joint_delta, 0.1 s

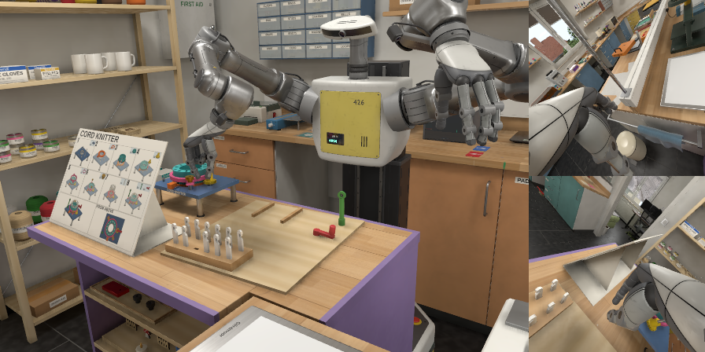R joints 116 44 -110 82 -85 94 -56, 650 -172 1018, -1 1 -100, 29 -96 -1, 4, tips 16 36 134, 17 65 136, 7 47 80, -11 44 71. L joints 90 77 -61 94 69 -102 74, 681 465 1195, 0 0 -100, -72 -69 0, 104, tips 9 10 133, 25 -112 135, 7 -113 135, -11 -113 131. Torso joints 634. Base. Camera 1480 651 1362, -77 -57 -30, -58 81 -5

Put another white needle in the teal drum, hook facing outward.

R483489527518413386354501t500500500i500499500m500500500r500500500 B500500500
